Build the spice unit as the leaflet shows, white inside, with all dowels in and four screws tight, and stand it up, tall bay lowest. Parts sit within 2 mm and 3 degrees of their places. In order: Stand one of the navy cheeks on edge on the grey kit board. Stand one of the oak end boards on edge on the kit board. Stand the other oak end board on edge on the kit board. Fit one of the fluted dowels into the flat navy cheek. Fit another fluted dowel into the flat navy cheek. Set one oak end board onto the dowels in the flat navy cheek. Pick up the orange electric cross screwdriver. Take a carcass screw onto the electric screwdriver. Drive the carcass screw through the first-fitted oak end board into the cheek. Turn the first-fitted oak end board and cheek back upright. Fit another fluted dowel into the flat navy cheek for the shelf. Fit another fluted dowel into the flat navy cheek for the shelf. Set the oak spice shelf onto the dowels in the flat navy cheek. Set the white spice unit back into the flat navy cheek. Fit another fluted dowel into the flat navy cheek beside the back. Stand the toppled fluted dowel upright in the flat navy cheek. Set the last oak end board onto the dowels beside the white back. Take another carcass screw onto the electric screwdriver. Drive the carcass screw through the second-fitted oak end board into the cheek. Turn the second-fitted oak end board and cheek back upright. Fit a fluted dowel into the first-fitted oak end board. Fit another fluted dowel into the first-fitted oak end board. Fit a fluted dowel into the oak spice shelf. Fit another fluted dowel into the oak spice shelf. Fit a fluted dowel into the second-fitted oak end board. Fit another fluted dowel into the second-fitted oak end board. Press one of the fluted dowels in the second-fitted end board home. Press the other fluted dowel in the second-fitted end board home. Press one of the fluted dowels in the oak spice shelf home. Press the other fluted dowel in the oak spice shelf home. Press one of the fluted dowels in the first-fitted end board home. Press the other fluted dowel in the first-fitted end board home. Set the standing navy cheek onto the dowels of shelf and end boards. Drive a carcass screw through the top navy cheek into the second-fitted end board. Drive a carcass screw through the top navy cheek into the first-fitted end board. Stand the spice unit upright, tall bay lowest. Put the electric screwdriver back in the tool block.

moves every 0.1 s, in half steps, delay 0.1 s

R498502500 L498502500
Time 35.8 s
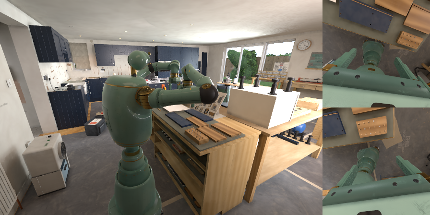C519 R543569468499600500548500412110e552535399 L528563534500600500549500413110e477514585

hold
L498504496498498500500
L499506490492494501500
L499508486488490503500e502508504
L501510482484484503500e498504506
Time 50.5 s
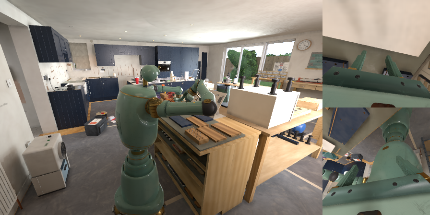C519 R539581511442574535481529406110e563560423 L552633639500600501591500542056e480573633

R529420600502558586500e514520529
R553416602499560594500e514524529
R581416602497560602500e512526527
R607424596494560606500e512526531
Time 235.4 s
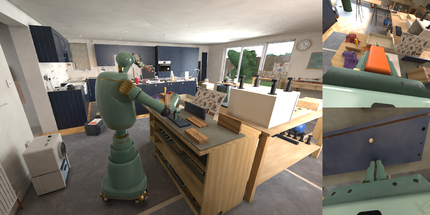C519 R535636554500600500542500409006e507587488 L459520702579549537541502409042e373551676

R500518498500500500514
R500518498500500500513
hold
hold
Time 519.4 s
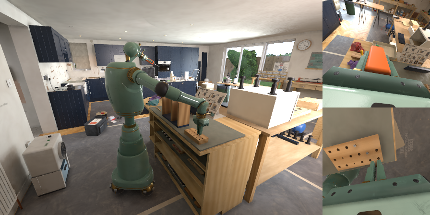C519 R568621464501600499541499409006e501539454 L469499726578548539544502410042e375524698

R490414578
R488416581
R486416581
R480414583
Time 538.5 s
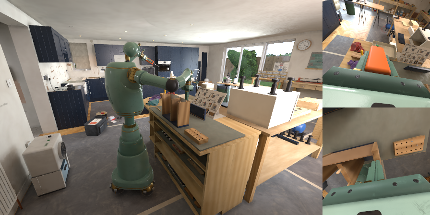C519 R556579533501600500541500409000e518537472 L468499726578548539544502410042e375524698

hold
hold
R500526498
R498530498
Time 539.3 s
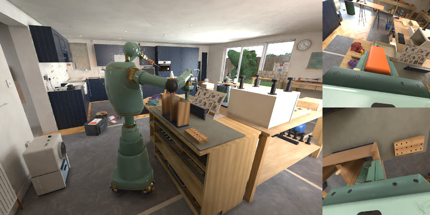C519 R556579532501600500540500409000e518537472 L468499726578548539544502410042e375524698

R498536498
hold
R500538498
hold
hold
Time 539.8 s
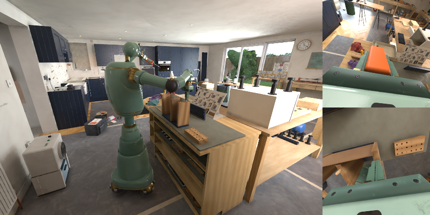C519 R556580533501600500541500409000e518538472 L468499726578548539544502410042e375524698

hold
R500536496
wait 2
R500536496
hold
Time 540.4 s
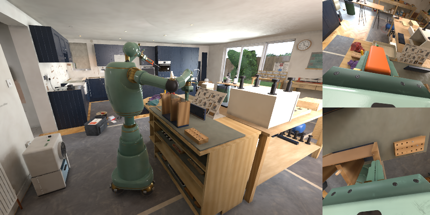C519 R556580533501600500541500409000e518538472 L468499726578548539544502410042e375524698

R500538496
hold
hold
hold
hold
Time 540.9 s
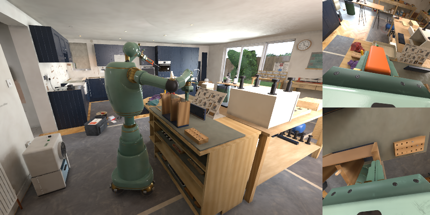C519 R556580533501600500541500409000e518538472 L468499726578548539544502410042e375524698

hold
hold
hold
hold
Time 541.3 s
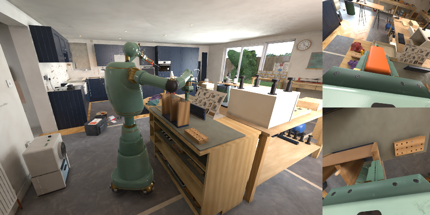C519 R556580532501600500541500409000e518538472 L468499726578548539544502410042e375524698

hold
hold
hold
R498536498
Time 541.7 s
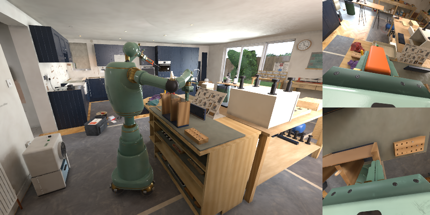C519 R556580532501600500540500409000e518538472 L468499726578548539544502410042e375524698

hold
hold
hold
hold
R500526498
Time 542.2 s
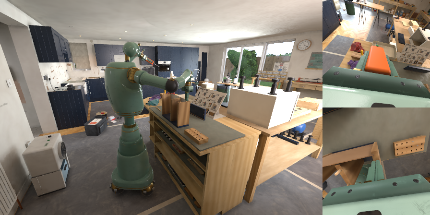C519 R556580532501600500540500409000e518538472 L468499726578548539544502410042e375524698

R502514498
R502494500
R497476508
R482472533
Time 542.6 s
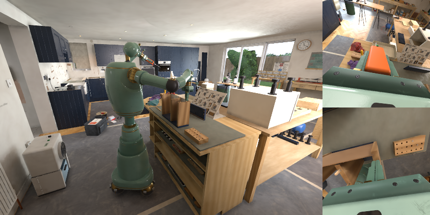C519 R556580532500600500541500409000e518537472 L469499726578548539544502410042e375524698

R468480558
R462494580
R460502589e530506562
R460506583
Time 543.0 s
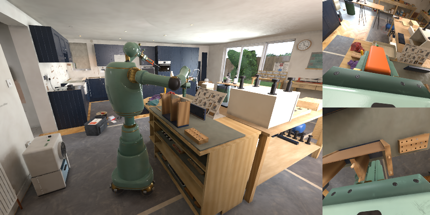C519 R550575544500600500541500409000e523535479 L468499726578548539544502410042e375524697

R465508570
R479512543
R491514517
hold
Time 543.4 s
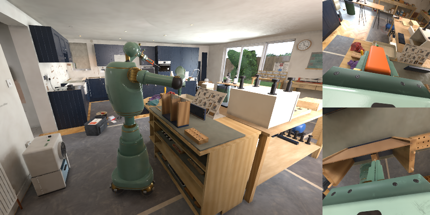C519 R544576559500600500540500409000e528536491 L469499726578548539544502410042e375524698

R500506498
hold
hold
hold
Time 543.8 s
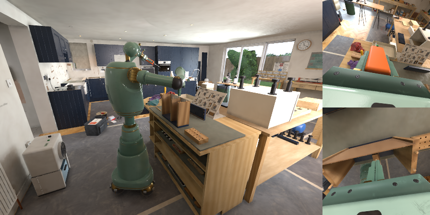C519 R543576560500600500541500409000e528536491 L469499726578548539544502410042e375524698

hold
R498504498
R498504496
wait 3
R500508500
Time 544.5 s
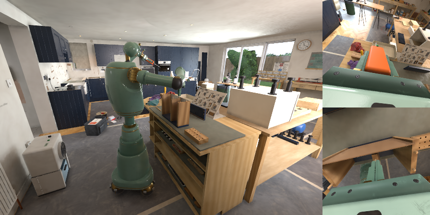C519 R543577559500600500541500409000e527536491 L469499726578548539544502410042e375524698

R500512500
R498516500
R498520498
R498526498
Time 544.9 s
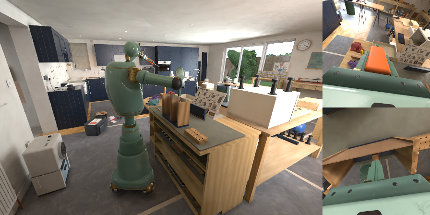C519 R543577560500600501541500409000e527537491 L468499726578548539544502410042e375524698

R500528498
R500528496
R500530498
R498532498
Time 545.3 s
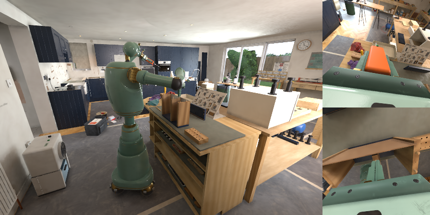C519 R543578560501600501541500409000e527537491 L468499726578548539544502410042e375524698

R500532498
R500532498
R500532496
hold
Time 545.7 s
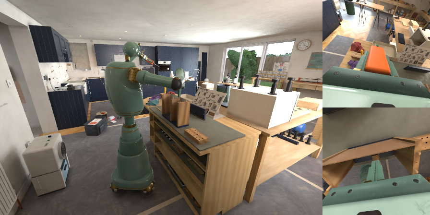C519 R543579560501600501541500409000e527538491 L468499726578548539544502410042e375524698

R500532496
R500534496
R500534496
R500534496
hold
R500534496
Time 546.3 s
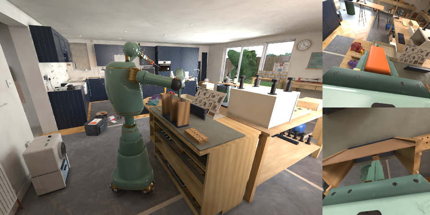C519 R543579560501600501541500409000e527538491 L468499726578548539544502410042e375524698

hold
R498536496
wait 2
L504502498
R500534496
hold
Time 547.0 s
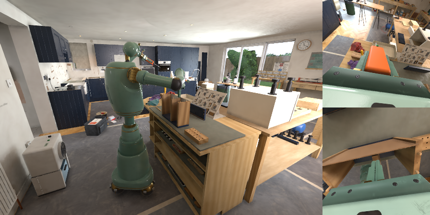C519 R543579560501600501541500409000e527538490 L468499726578548539544502410042e375524698

hold
hold
R500534496
R500536496
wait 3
R500538494
hold
hold
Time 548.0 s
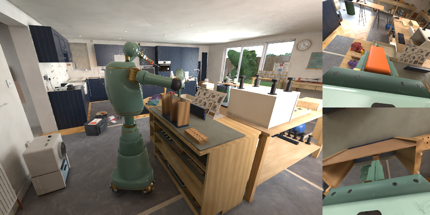C519 R543580560501600501541501409000e527538490 L468499726578548539544502410042e375524698

hold
hold
hold
R500536496
R504506498500500500500
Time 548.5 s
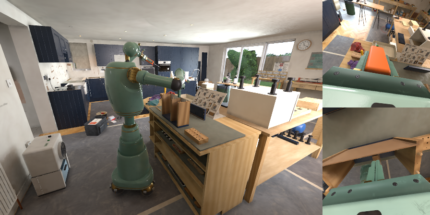C519 R543580560501600501541501409000e527539490 L468499726578548539544502410042e375524698

R502508496500500502500
R494510494498500502500
R473502484
R452494477498498502500
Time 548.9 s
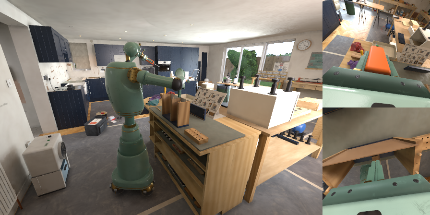C519 R543580559500600500541500409000e527538490 L469499726578548539544502410042e375524698

R438498468
R434508465498500502500
R456514477
R481514491
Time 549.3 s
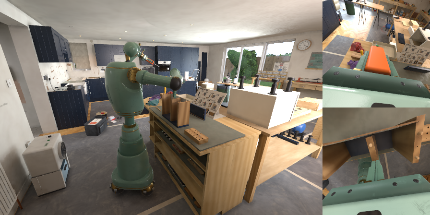C519 R530579553500600500541500409000e525536483 L469499726578548539544502410042e375524698

R492510495
hold
hold
hold
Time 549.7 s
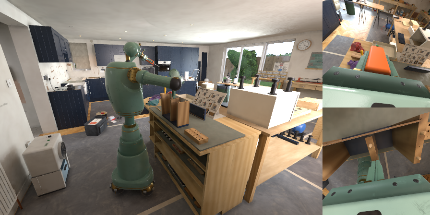C519 R529580553500600499541500409000e524536482 L469499726578548539544502410042e375524698

hold
R498506498
R496512498
R496516498
R496518498
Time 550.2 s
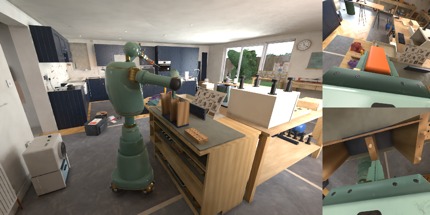C519 R529581553500600499541500409000e524536482 L469499726578548539544502410042e375524698

R496518498
R496520496
R494526496
R494530496
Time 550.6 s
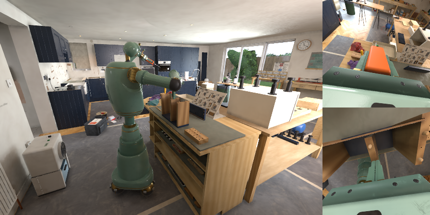C519 R530582553501600500541500409000e524537482 L469499726578548539544502410042e375524698

R492532495
hold
R492534493
hold
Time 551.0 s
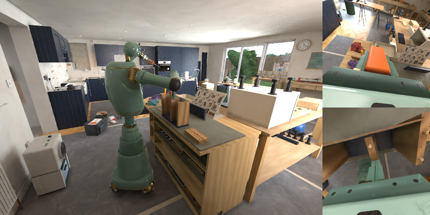C519 R530582553502600501541500409000e524538482 L468499726578548539544502410042e375524698

hold
hold
hold
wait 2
R490534493
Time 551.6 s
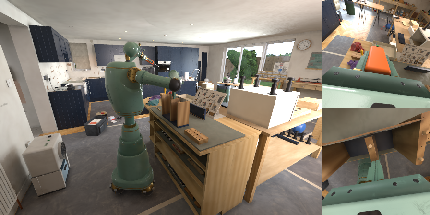C519 R530582553502600501541500409000e524538482 L468499726578548539544502410042e375524698

hold
hold
hold
hold
hold
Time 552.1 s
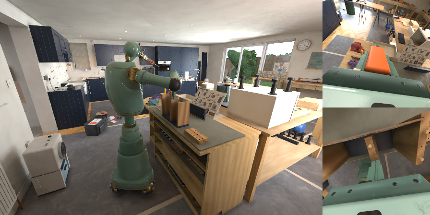C519 R530582553502600501541500409000e523538481 L468499726578548539544502410042e375524698

hold
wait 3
R490536493
hold
hold
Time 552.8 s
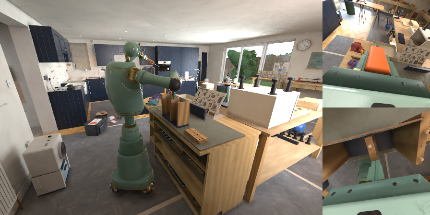C519 R530582553502600501541500409000e523538481 L468499726578548539544502410042e375524698

R492534493
hold
hold
hold
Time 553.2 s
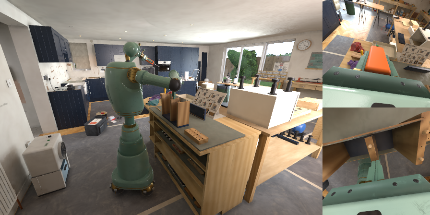C519 R530582553502600501541500409000e523538481 L468499726578548539544502410042e375524698

hold
R492532495
hold
R494528496
R496524496
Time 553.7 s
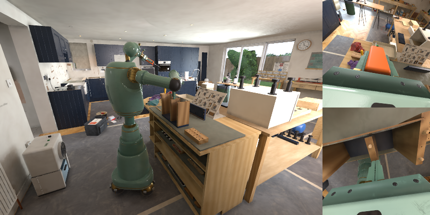C519 R530583553502600501541500409000e524538482 L468499726578548539544502410042e375524698

R498522496
R498518498
R498516498
R500512498
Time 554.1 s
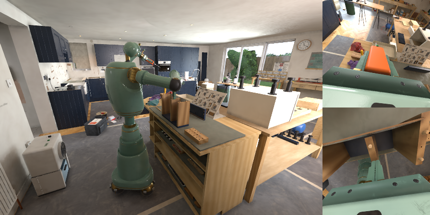C519 R531583554501600500541500409000e524538482 L469499726578548539544502410042e375524698

R500510498
R502506500
R502500500
R504490500
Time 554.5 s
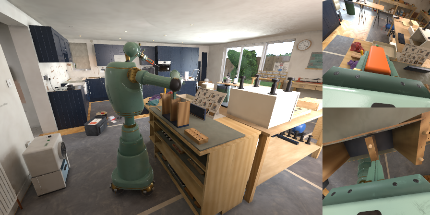C519 R531583554500600500541500409000e524537483 L469499726578548539544502410042e375524698

R504478500
R500470500
R494472498
R490480493
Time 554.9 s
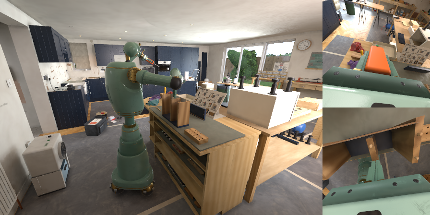C519 R532578554499600499541500409000e525534484 L469499726578548539544502410042e375524698

R488488493
R488496493
hold
hold
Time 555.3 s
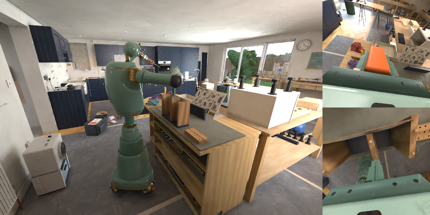C519 R530574553499600499541500409000e525531483 L469499726578548539544502410042e375524698

hold
R496508500
R494512500
R492514497
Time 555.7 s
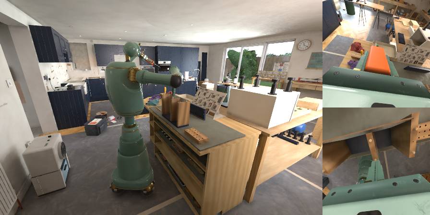C519 R529574553499600499541500409000e525531482 L469499726578548539544502410042e375524698

R492514497
hold
R498506500
R500504500502500498500
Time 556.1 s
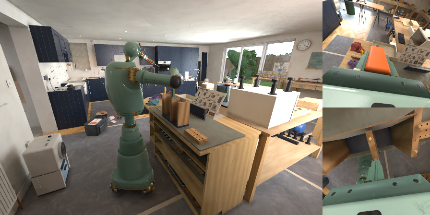C519 R528576553499600499541500409000e525532482 L469499726578548539544502410042e375524698

hold
R500504498500500500500
hold
R498510500
